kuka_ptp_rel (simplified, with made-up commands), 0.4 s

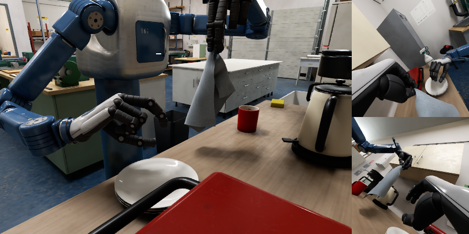R joints -20 40 18 109 -38 44 88, 602 -390 125, 65 61 -45, 33 31 89, 44, tips 21 34 177, 34 100 179, 9 100 178, -14 57 94, -30 56 84. L joints 86 26 -75 109 77 -48 15, 646 -180 336, 11 -32 -94, -31 89 -34, 0, tips 21 -61 176, 36 -72 179, 9 -71 177, -15 -61 79, -31 -59 72. Torso joints 450. Camera 989 -747 344, -62 71 -32, 75 66 0

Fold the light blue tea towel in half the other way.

R: PTP_REL {A1 3.52, A2 2.77, A3 -2.50, A4 -3.38, A5 1.10, A6 4.24, A7 0.89}
R: GRIP(44.5)
L: PTP_REL {A1 -2.51, A2 -1.05, A3 3.58, A4 -6.35, A5 17.64, A6 -2.98, A7 -24.63}
